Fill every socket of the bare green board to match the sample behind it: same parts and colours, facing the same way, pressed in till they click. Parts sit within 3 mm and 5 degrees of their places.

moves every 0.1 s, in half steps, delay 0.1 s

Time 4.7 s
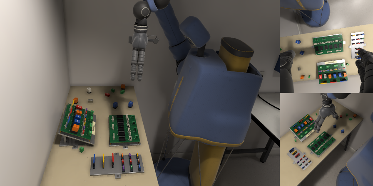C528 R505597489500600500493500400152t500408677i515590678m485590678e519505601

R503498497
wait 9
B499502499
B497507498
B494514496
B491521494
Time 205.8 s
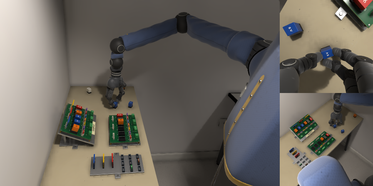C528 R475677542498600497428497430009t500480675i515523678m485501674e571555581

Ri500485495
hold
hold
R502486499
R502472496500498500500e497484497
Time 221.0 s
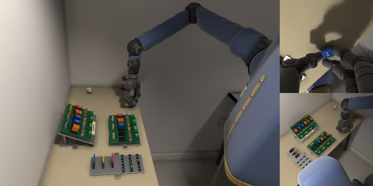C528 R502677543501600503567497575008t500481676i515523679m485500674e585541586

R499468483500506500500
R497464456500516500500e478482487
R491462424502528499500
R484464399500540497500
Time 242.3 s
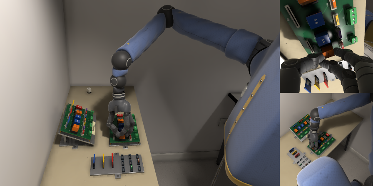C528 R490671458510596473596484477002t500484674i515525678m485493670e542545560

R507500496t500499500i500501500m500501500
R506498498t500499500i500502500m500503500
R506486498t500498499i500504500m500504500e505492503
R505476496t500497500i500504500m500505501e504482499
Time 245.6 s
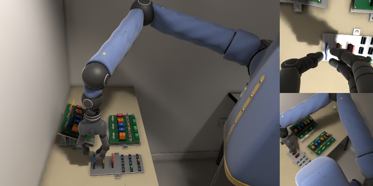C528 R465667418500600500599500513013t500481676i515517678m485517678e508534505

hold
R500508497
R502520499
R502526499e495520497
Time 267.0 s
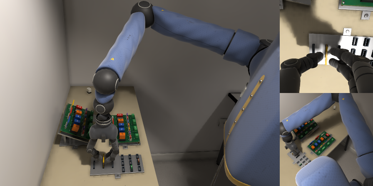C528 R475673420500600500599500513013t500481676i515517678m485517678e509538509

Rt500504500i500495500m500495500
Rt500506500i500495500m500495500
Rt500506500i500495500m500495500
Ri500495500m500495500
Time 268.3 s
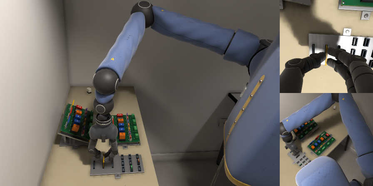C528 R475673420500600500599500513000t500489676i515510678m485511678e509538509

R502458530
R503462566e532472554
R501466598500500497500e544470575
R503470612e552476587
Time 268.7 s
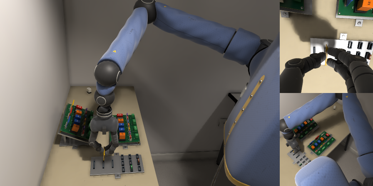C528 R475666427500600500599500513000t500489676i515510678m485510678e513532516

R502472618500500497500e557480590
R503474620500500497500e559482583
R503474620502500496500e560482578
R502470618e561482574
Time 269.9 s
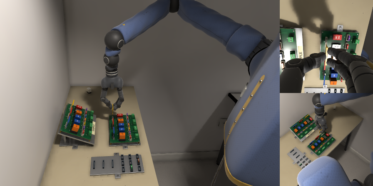C528 R476657499505600500599495513000t500489676i515510678m485510678e549525559

R502532499
hold
hold
hold
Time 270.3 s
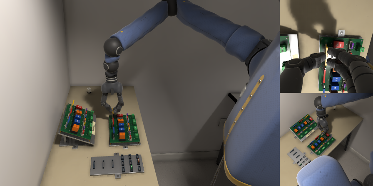C528 R476665501505600501599495513000t500489676i515510678m485510678e547529560

R502504496
R499510496502500499500
R499512496
R500510497
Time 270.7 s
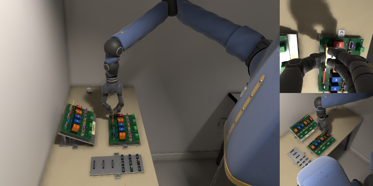C528 R476666501505600501599495513000t500489676i515510678m485510678e547529559

hold
hold
hold
hold
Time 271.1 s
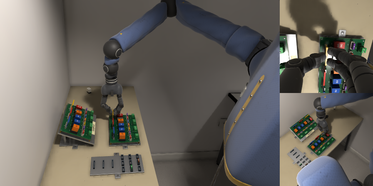C528 R476667501506600501599494513000t500489676i515510678m485510678e546530559

R500502497t500521490i500482492m500482492
R500504497t500526486i500477489m500478489
R500506497t500527485m500477489
R500506497i500477488
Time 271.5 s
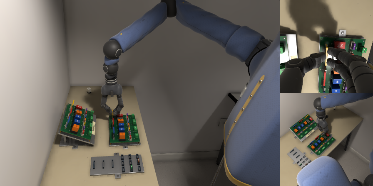C528 R476668501506600501599494513000t500489676i515510678m485510678e546530559

R502506499
hold
Rm500477489
hold
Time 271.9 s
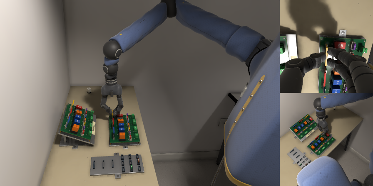C528 R476668501506600501599494513000t500489676i515510677m485510677e546531559

hold
R503508497
R503510497
R503512497
R504512499
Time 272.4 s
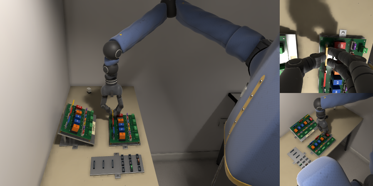C528 R476668501506600501599494513000t500489676i515510677m485510677e546531559

R504512499
R503514500
R502514499
Rt500528484i500477489
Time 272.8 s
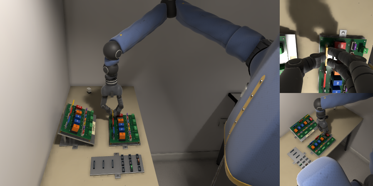C528 R476669501506600501599494513000t500489676i515510677m485510677e546531559

hold
hold
R503502497t500523488i500481492m500481492
R503498497t500518491i500485494m500485494
R503498497t500515493i500487495m500488495
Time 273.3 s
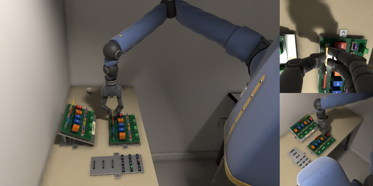C528 R476669501506600501599494513000t500489676i515510677m485510678e545532559

Rt500513495i500489496m500489496
R503498497500500500500t500511495i500490496m500490496
Rt500510496i500491497m500491497
Rt500510496i500492497m500492497
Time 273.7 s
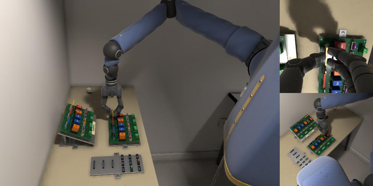C528 R476669501506600501599494513000t500488676i515510678m485511678e546532559

Rt500509496
Rt500507498i500494498m500494498
Rt500502499i500498499m500498499
R502496499t500499500i500501500m500501500
Rt500498500i500502500m500502500
R500494497t500497500i500503500m500503500
R502486496t500497500i500504500m500504500
R502478496
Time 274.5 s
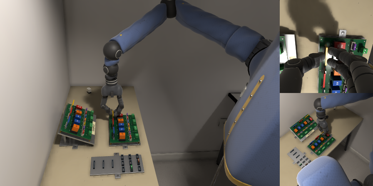C528 R476669501506600501599494513005t500486677i515513678m485513678e546531559

R503482497
Rt500499500
hold
hold
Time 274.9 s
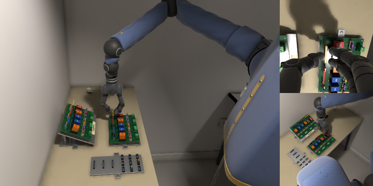C528 R477666501506600501599494513010t500483677i515516678m485516678e547530560

R500492497t500492500i500507500m500507500
R502484499t500484500i500516500m500516500e500490497
R507468499t500481500i500519500m500518500
R515452503
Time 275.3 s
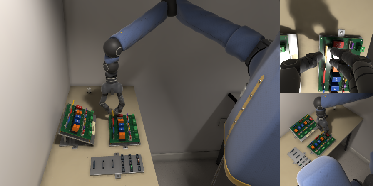C528 R476665501506600501599494513023t500476677i515522678m485522678e547529559

R539436512500500503500
R561428520499500506500
R574426527498500507500
R574434527499500506500e589470548
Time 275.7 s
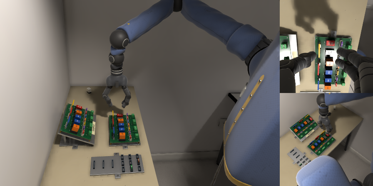C528 R484653503503600501599497513050t500463677i515536678m485535679e557522565

R562454521500500503500e567482533
R541476512e543494524
R519492505e523498515
R507496499
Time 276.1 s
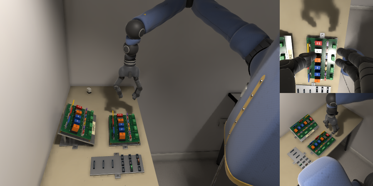C528 R496644508499600500599501513050t500463677i515536678m485535679e572517573

hold
R502496496500500500500
hold
hold
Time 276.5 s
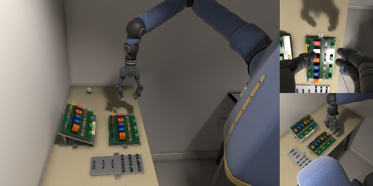C528 R497644508500600500599500513050t500463677i515536678m485535679e573517573

hold
hold
hold
hold
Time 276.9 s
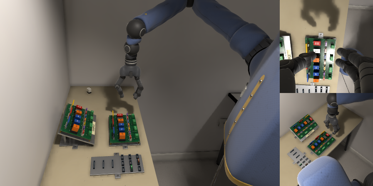C528 R497644508500600500599500513050t500463677i515536678m485535679e573517573

hold
hold
hold
hold
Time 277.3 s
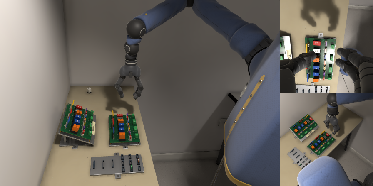C528 R497644508500600500599500513050t500463677i515536678m485535679e573517573

hold
hold
hold
hold
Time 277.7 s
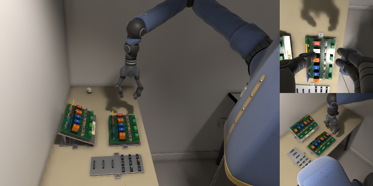C528 R497644508500600500599500513050t500463677i515536678m485535679e573517573

done
